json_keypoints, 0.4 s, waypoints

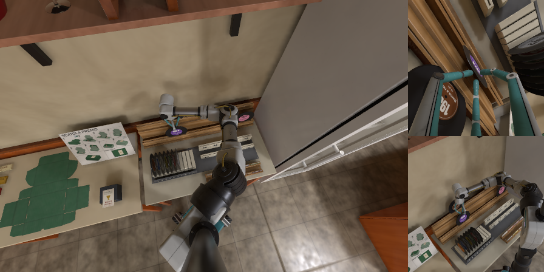R 569 -352 206, 0 1 -100, 9 100 1, 21, tips 0 -16 199, 15 9 199, -15 8 199. Base. Head -49 64. Camera 16 -57 1271, 28 -32 -90, -75 -66 0
{"arm": {"points": [569.4, -352.7, 325.6, 567.3, -372.2, 205.5, 571.0, -331.6, 205.7], "thumb": [0.0, -15.7, 199.5], "index": [15.2, 8.9, 199.4], "middle": [-14.7, 8.4, 199.4]}, "base": [0.0, 0.0, 0.000], "head": [-0.850, 1.121]}

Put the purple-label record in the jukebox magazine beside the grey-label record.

{"arm": {"points": [568.8, -351.7, 313.1, 567.9, -364.5, 193.1, 570.3, -338.9, 193.1], "thumb": [0.0, -7.1, 199.5], "index": [8.5, 4.5, 199.4], "middle": [-8.0, 5.0, 199.4]}, "base": [0.1, 0.1, 0.000], "head": [-0.848, 1.121]}
